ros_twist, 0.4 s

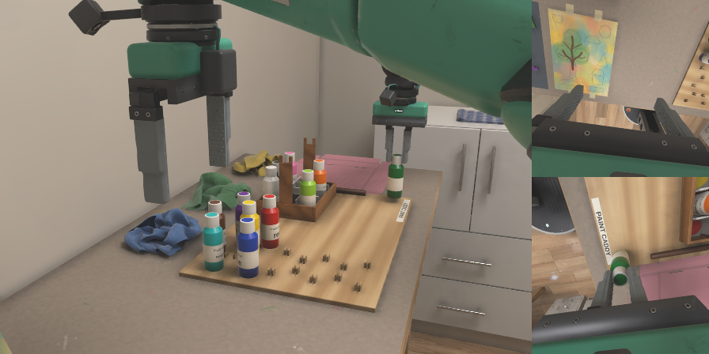R 409 -318 937, 0 0 -100, 100 1 0, 23. L 510 407 1100, 0 0 -100, 0 -100 0, 110. Base. Camera 264 827 1242, 35 -89 -30, -93 -37 -1

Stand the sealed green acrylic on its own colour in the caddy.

right_twist: {linear: {x: 0.072, y: 0.011, z: 0.201}, angular: {x: 0.00, y: 0.00, z: 0.00}}
right_gripper: {position: 0.014}
left_twist: {linear: {x: 0.000, y: 0.000, z: 0.000}, angular: {x: 0.00, y: 0.00, z: 0.00}}
left_gripper: {position: 0.110}
cmd_vel: {linear: {x: 0.000, y: 0.000}, angular: {z: 0.000}}
